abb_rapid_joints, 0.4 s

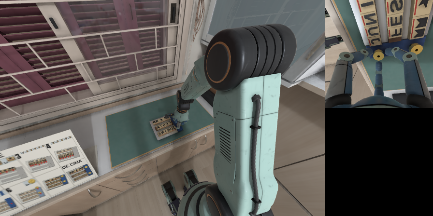R joints 12 18 121 5 30 24, 372 -84 61, 0 0 -100, 77 -64 0, 35, tips 0 -25 146, 22 13 147, -22 13 146. Torso joints 188. Base. Camera 49 179 685, 60 -26 -75, -40 -92 0
MoveAbsJ [12.1,18.2,121.4,4.7,29.9,23.6], vmax, fine, tool0;
g_MoveTo 35.3;
Set_thumb [0.0,-25.4,146.1];
Set_index [22.3,12.6,146.5];
Set_middle [-22.3,13.3,146.3];
Set_torso [188.3];
Set_base [0.0,0.0,0.0];

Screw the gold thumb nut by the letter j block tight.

MoveAbsJ [12.1,18.3,121.3,4.8,30.1,-30.9], vmax, fine, tool0;
g_MoveTo 35.6;
Set_thumb [0.0,-25.6,145.9];
Set_index [22.1,13.3,146.0];
Set_middle [-22.2,13.2,146.3];
Set_base [0.1,0.0,0.0];
